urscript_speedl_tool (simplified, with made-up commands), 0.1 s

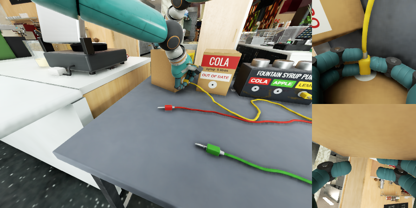R 33 44 617, -19 65 74, -89 20 -41, 31, tips 0 -25 130, 12 24 131, -12 24 131. L 142 174 463, 45 75 49, -61 66 -44, 7, tips 0 14 130, 12 -9 131, -12 -11 131. Base. Head 0 32. Camera 958, 0 53 85, 100 0 0

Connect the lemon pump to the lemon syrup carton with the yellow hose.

right: speedl(in_tool([-0.056, -0.002, 0.001, 0.00, 0.00, 0.00]), a=5)
right: rq_move(192)
right: set_thumb([0.000, 0.000, 0.000])
right: set_index([0.000, 0.000, 0.000])
right: set_middle([0.000, 0.000, 0.000])
left: speedl(in_tool([0.038, 0.002, 0.000, 0.00, 0.00, 0.00]), a=5)
left: rq_move(255)
left: set_thumb([0.000, 0.000, 0.000])
left: set_index([0.000, 0.000, 0.000])
left: set_middle([0.000, 0.000, 0.000])
set_base([0.000, 0.000, 0.00])
set_head([0.00, 0.00])
